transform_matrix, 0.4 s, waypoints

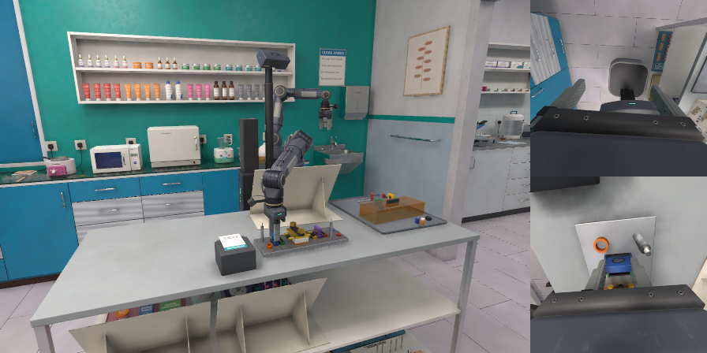R -225 -743 52, 0 0 -100, -7 100 0, 39. L 418 151 385, 0 0 -100, 0 -100 0, 110. Base. Camera -527 -1747 537, 25 94 -23, 97 -26 -1
right matrix: -0.997 -0.073 0.004 -0.225 -0.073 0.997 -0.003 -0.743 -0.003 -0.003 -1.000 0.052; gripper: 0.039
left matrix: 1.000 0.000 -0.001 0.418 0.000 -1.000 0.001 0.151 -0.001 -0.001 -1.000 0.385; gripper: 0.110
base: 0.000 0.000 0.000

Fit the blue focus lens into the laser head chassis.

right matrix: -0.997 -0.073 -0.001 -0.225 -0.073 0.997 -0.005 -0.743 0.002 -0.005 -1.000 0.051; gripper: 0.050
left matrix: 1.000 0.000 -0.001 0.418 0.000 -1.000 0.000 0.151 -0.001 0.000 -1.000 0.385
base: 0.001 0.000 0.000
